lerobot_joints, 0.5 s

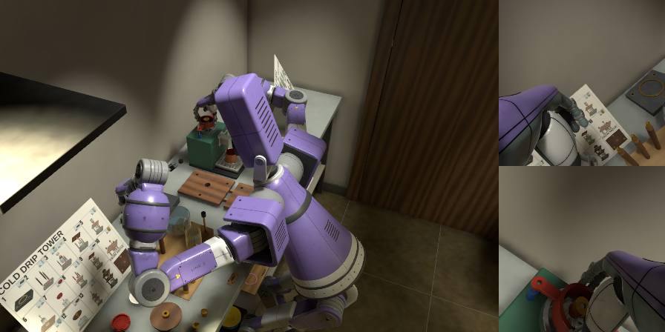R joints 134 77 -97 86 86 -60 11, 567 -463 224, 0 0 -100, 100 -1 0, 64, tips 15 6 124, 24 84 125, 6 85 125, -11 43 56. L joints 108 59 -24 125 85 -115 44, 418 250 384, 0 0 -100, -99 15 0, 43, tips 15 -18 124, 24 -75 126, 6 -76 125, -10 -40 66. Torso joints 366. Base. Camera -247 980 1313, 30 -71 -64, -92 -39 1
{"right_j1.pos": 134.1, "right_j2.pos": 77.0, "right_j3.pos": -96.9, "right_j4.pos": 85.7, "right_j5.pos": 85.8, "right_j6.pos": -59.5, "right_j7.pos": 10.8, "right_grip.pos": 67, "right_thumb_x.pos": 15.4, "right_thumb_y.pos": 5.5, "right_thumb_z.pos": 124.4, "right_index_x.pos": 23.5, "right_index_y.pos": 84.4, "right_index_z.pos": 125.3, "right_middle_x.pos": 6.0, "right_middle_y.pos": 84.5, "right_middle_z.pos": 125.3, "right_ring_x.pos": -10.7, "right_ring_y.pos": 42.9, "right_ring_z.pos": 55.6, "left_j1.pos": 108.5, "left_j2.pos": 59.3, "left_j3.pos": -24.3, "left_j4.pos": 124.7, "left_j5.pos": 84.9, "left_j6.pos": -115.2, "left_j7.pos": 44.3, "left_grip.pos": 44, "left_thumb_x.pos": 14.6, "left_thumb_y.pos": -17.7, "left_thumb_z.pos": 124.0, "left_index_x.pos": 23.6, "left_index_y.pos": -75.1, "left_index_z.pos": 125.6, "left_middle_x.pos": 6.1, "left_middle_y.pos": -75.6, "left_middle_z.pos": 125.1, "left_ring_x.pos": -9.9, "left_ring_y.pos": -40.2, "left_ring_z.pos": 66.2, "t1.pos": 365.7, "forward.pos": 0.0, "left.pos": 0.0, "turn_left.pos": 0.0}

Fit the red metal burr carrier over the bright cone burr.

{"right_j1.pos": 133.2, "right_j2.pos": 77.2, "right_j3.pos": -97.1, "right_j4.pos": 85.9, "right_j5.pos": 85.5, "right_j6.pos": -58.4, "right_j7.pos": 11.0, "right_grip.pos": 51, "right_thumb_x.pos": 15.8, "right_thumb_y.pos": 25.6, "right_thumb_z.pos": 122.9, "right_index_x.pos": 22.5, "right_index_y.pos": 75.5, "right_index_z.pos": 124.9, "right_middle_x.pos": 6.0, "right_middle_y.pos": 73.2, "right_middle_z.pos": 123.9, "right_ring_x.pos": -10.8, "right_ring_y.pos": 42.9, "right_ring_z.pos": 55.5, "left_j1.pos": 108.5, "left_j2.pos": 59.3, "left_j3.pos": -24.3, "left_j4.pos": 124.7, "left_j5.pos": 84.9, "left_j6.pos": -115.2, "left_j7.pos": 44.3, "left_grip.pos": 44, "left_thumb_x.pos": 14.7, "left_thumb_y.pos": -18.6, "left_thumb_z.pos": 124.0, "left_index_x.pos": 23.6, "left_index_y.pos": -74.5, "left_index_z.pos": 125.6, "left_middle_x.pos": 6.1, "left_middle_y.pos": -75.6, "left_middle_z.pos": 125.1, "left_ring_x.pos": -9.9, "left_ring_y.pos": -40.2, "left_ring_z.pos": 66.3, "t1.pos": 365.8, "forward.pos": 0.0, "left.pos": 0.0, "turn_left.pos": 0.0}
